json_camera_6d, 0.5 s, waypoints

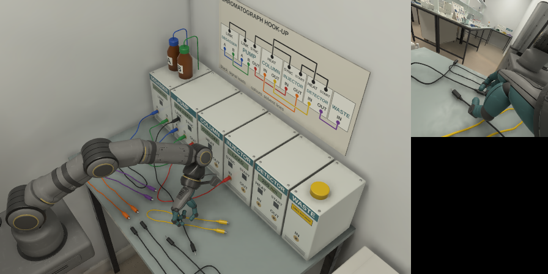R -56 268 1323, 23 91 35, -83 37 -42, 10, tips 15 24 90, 14 55 92, 6 36 62. Base. Camera 1163, -1 -73 -68
{"arm": {"position": [-0.056, 0.268, 1.323], "rotation": [0.508, 0.194, -0.839, -0.830, 0.372, -0.416], "gripper": 0.010, "thumb": [0.015, 0.024, 0.090], "index": [0.014, 0.055, 0.092], "middle": [0.006, 0.036, 0.062]}, "base": [0.000, 0.000, 0.000]}

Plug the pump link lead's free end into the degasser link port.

{"arm": {"position": [-0.047, 0.322, 1.338], "rotation": [0.276, 0.227, -0.934, -0.948, 0.226, -0.225], "gripper": 0.010, "thumb": [0.015, 0.024, 0.091], "index": [0.015, 0.055, 0.091], "middle": [0.005, 0.036, 0.062]}, "base": [0.000, 0.000, 0.000]}
